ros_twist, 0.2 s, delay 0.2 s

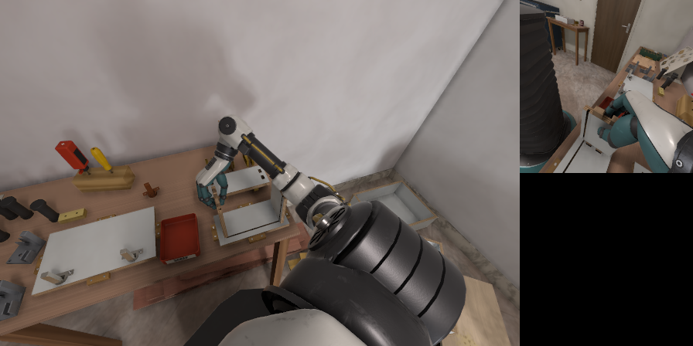R 385 -262 172, -35 20 -91, 35 93 7, 7, tips 15 34 124, 21 58 125, 4 55 125, -13 53 121, -28 54 110. Base. Head -49 48. Camera 45 -65 723, 44 -50 -75, -75 -66 0

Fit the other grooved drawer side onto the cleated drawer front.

twist: {linear: {x: 0.005, y: 0.000, z: -0.019}, angular: {x: -0.03, y: -0.02, z: -0.04}}
gripper: {position: 0.000}
thumb: {thumb_x: 0.000, thumb_y: 0.000, thumb_z: 0.000}
index: {index_x: 0.000, index_y: 0.000, index_z: 0.000}
middle: {middle_x: 0.000, middle_y: 0.000, middle_z: 0.000}
ring: {ring_x: 0.000, ring_y: 0.000, ring_z: 0.000}
little: {little_x: 0.000, little_y: 0.000, little_z: 0.000}
cmd_vel: {linear: {x: 0.000, y: 0.000}, angular: {z: 0.00}}
head: {pan: 0.00, tilt: 0.00}
